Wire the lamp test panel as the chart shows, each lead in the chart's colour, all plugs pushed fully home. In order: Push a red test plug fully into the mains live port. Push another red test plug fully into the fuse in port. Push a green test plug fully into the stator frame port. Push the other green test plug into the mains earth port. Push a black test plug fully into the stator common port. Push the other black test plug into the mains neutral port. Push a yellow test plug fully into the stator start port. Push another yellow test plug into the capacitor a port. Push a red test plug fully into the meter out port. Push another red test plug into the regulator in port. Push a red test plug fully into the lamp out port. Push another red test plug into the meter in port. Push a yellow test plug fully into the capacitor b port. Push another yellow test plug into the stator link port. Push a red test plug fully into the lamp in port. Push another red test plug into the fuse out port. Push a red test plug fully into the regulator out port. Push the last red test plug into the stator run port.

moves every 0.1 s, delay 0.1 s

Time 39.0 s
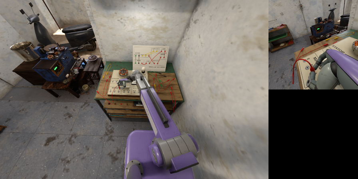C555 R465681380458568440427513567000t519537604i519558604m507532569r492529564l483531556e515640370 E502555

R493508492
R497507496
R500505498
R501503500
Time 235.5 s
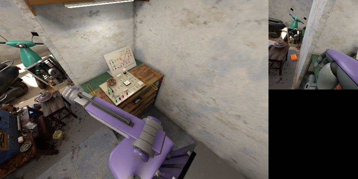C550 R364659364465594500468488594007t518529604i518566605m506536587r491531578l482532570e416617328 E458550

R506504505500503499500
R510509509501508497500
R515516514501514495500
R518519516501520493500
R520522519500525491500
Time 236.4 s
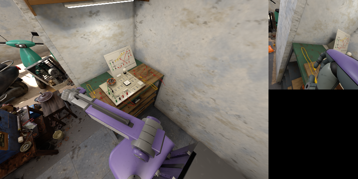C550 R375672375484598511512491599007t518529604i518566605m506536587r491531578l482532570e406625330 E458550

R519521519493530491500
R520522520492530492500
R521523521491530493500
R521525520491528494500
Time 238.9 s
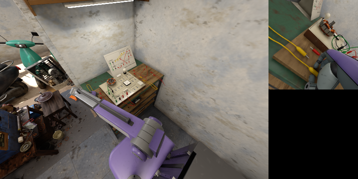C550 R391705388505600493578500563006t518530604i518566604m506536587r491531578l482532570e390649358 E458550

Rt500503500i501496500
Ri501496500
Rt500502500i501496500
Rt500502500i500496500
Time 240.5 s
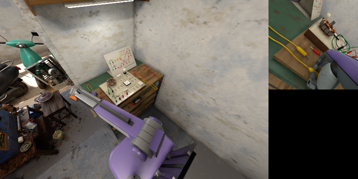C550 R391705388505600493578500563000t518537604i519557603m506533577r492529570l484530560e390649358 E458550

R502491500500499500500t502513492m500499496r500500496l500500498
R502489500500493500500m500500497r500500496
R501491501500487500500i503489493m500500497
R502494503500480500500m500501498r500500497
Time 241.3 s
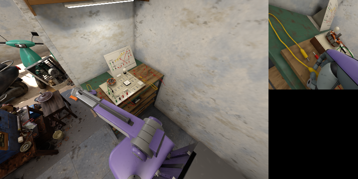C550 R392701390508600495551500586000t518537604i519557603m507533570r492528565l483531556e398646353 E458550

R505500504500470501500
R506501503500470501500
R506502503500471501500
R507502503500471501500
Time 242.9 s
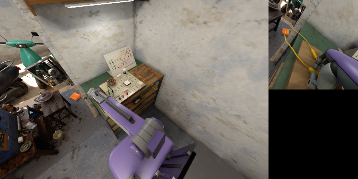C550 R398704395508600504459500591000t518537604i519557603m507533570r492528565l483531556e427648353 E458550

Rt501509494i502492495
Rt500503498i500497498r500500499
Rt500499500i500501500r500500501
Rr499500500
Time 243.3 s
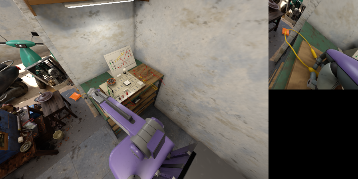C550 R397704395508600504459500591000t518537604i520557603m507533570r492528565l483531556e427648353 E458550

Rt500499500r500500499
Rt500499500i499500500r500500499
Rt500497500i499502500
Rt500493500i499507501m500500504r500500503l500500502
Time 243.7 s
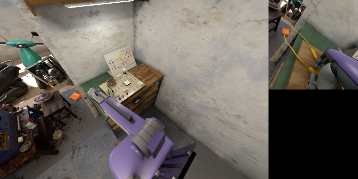C550 R397704395508600504459500591000t518536604i519559604m507533570r492528565l483531556e427648353 E458550

Rt500493500i499508501m500501505r500500505l499500508
Rt500497500i499505501m500502511r499502508l499500507
R501498500i500501500m500501506r499502506l499501510
R501493500m500501504r500501503
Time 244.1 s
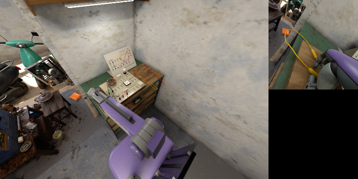C550 R397704395508600504459500591006t518529604i518566605m507533574r492528569l483530561e427648353 E458550

R501487500i500499500m500501503r500501503l500502505
R501479500r500501503l500501502
R501474500m500501503l500501502
R501480500m500501503r500501502l500501502
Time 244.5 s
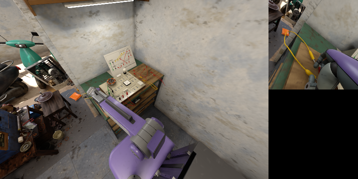C550 R397700395508600504459500591006t518529604i518566605m507535581r492531576l482532568e427644353 E458550

Rm500501503
Rm499501503
Rm499501503
hold
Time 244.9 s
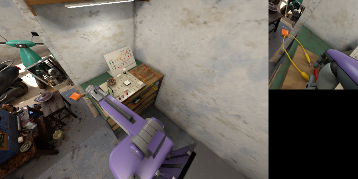C550 R397695395508600504459500591006t518530604i518566605m507535584r492532578l481533570e427640353 E458550

hold
hold
hold
R501491500
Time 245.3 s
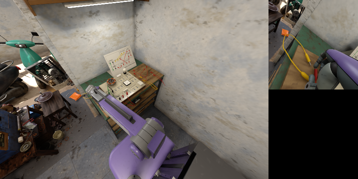C550 R397695395508600504459500591006t518530604i518566605m506536587r492532578l481533570e427641353 E458550

R501483500500500499500
R501480499504502495500
R500483499509504490500
R500490498513505483500
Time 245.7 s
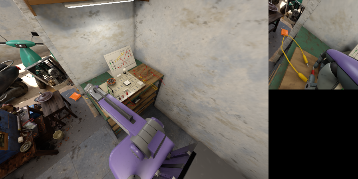C550 R398690395511599505460499592006t518530604i518566605m506536587r492532578l481533570e426637352 E458550

R500499498514507478500
R500506497513508476500
R500509497510509475500
R500510498506508476500
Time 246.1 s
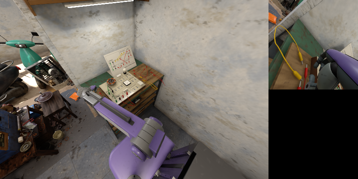C550 R398688395537591520467492594006t518530604i518566605m506536587r492532578l481533570e413640346 E458550

R500510499503508479500
R500510500502506485500
R501510500501503491500
R502506500500501496500
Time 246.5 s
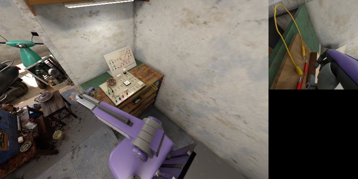C550 R399692394563575521475494597006t518530604i518566605m506536587r492532578l481533570e399648345 E458550

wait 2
R501499500
hold
R501503500
R501509500
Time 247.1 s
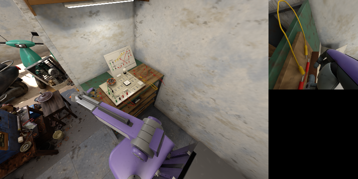C550 R399694394565573520476495597006t518530604i518566605m506536587r492532578l481533570e398650345 E458550

R501514500
R501517500
R501516500
R501512500
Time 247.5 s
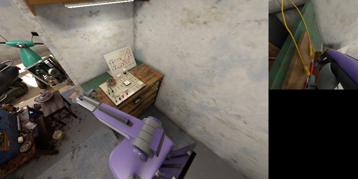C550 R399699394566573520476495597006t518530604i518566605m506536587r492532578l481533570e397655345 E458550

R501509500
R501507500
R501504500
R502502500t501500500
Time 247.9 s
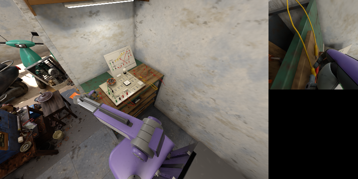C550 R399703394566573520476495597006t517530604i518566605m506536587r492532578l481533570e397659345 E458550

R502502500500501500500t501501501i500498500
Rt502504501i501495500
hold
Rt502504500i501495499
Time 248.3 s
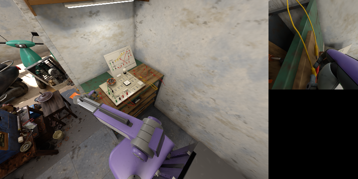C550 R399704394566573520477495597005t516530604i518566605m506536587r492532578l481533570e396659346 E458550

Ri501495499
Ri501495499
Rt501502500
R502502500t501502501i501495499
Rt501503500
Ri501495498
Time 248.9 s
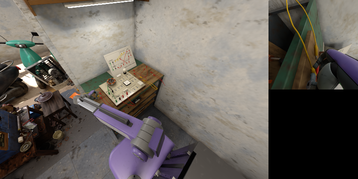C550 R399703394565573520477495597001t517534604i518564605m506536587r492532578l481533570e397659346 E458550

Rt501503500i501495498
hold
hold
Rt501500499i500497499
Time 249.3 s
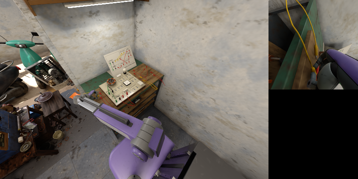C550 R399703394566573520477495597000t517537604i518562605m506536587r492532578l481533570e397659346 E458550

Rt502505496i502491495m500499497r500499496l501499498
Rt503511493i503486492m501498496l502499496
Rt502513493i503485491m501498496r500499496
Rt502513493m500498496r500499496l502500496
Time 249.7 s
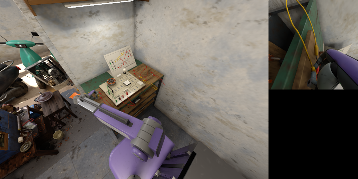C550 R399704394566573520477495597000t518538602i519560603m506535584r492531576l482532568e397659346 E458550

Rt502513492i502486492m500498496r500499496l501499496
Rt502513492m500499496r500499496l501499496
Rm500499496r500499496l501499496
Rm500499496r500499496l501500496
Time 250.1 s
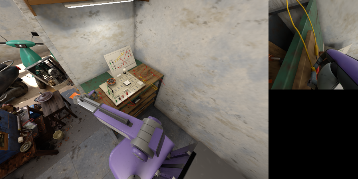C550 R399704394566573520477495597000t517539603i519559603m507533579r492530572l483531563e397659346 E458550

R501499500m500499496r500499496
R501495500t502512493i502487493m500499496r500499496l500500498
R502486500500499501500m500500496r500500496l500500498
R504475501501499502500t501510494i500490494r500500496
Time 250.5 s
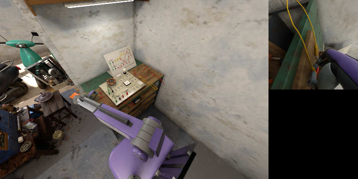C550 R399703394566573520477495597000t517539603i520559604m507532574r492528568l484531559e397659346 E458550

R510464502503497507500t502506497i495495497m500500497
R517455505505494515500t503504497i496496497m500501497r500500497
R523450506506491522500i501496498
R525449507505490526500t501506496i501495497
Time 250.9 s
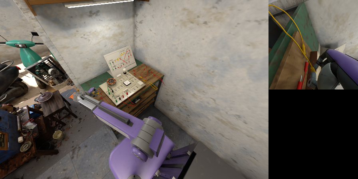C550 R402690395557578525473489596000t517538604i519559604m507532570r492528565l483531557e405647344 E458550

R526452508503490528500t501507495i501493496
R526457508500490529500t501509495i502492495
R525462512496489529500t502510495i502491495
R522467520493489529500t502511493i502490494
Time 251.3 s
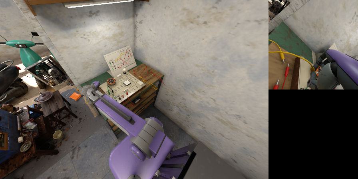C550 R410672399520592533467475591000t518538603i519559603m507533570r492528564l483531556e432629342 E458550

R522473526491490528500t502512493i502489494
R526480529488491526500t501513493
R534487526486491524500
R542495519484491522500i498489493
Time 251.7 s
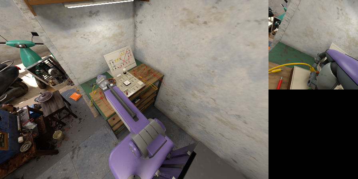C550 R416662406485596523465473590000t518538603i522558604m507533570r492528564l483531556e456621353 E458550

R548503509482491520500
R552510498479491518500
R552517496476490516500t504512492
R549524502475490514500
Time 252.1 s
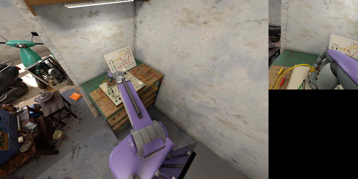C550 R435661410453588493460486590000t516539604i519559604m507533570r492528564l483531556e481622367 E458550

R543531509475491510500
R537537511477492507500
R526536509482493503500
R514532505489496501500
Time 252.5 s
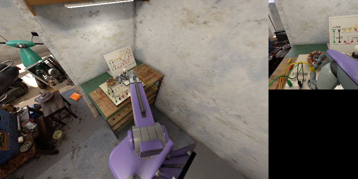C550 R452672411443572461450507586000t518538604i519558604m507533570r492528564l483531556e500633384 E458550

R505522501495498500500
R501510499
Rt502511492i502491495
R500500500500500499500t501507495i501495498
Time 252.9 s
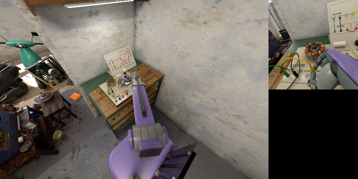C550 R455681412444567452446515583000t518538604i519558604m507533570r492528564l483531556e503641390 E458550

Rt501506496i500496498
R499500499
R493501496
R487503492
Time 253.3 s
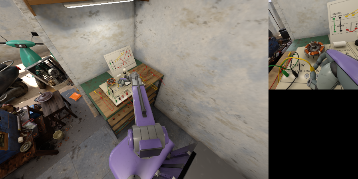C550 R455681412444567451447516583000t518538604i519559604m507533570r492528564l483531556e503641390 E458550

R483505490501500500500
R483507491
R487508493501500500500
R492508495
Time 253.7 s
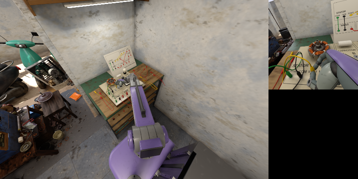C550 R449683409444568452447515583000t518538604i519559604m507533570r492528564l483531556e498643387 E458550

R497507497501500500500
R499505499
R500504500
R500503500
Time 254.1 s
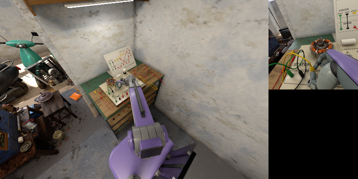C550 R447687408445568453446514583000t518538604i519559604m507533570r492528564l483531556e496645386 E458550

R500502499
R500501499
R501501500
R501502500
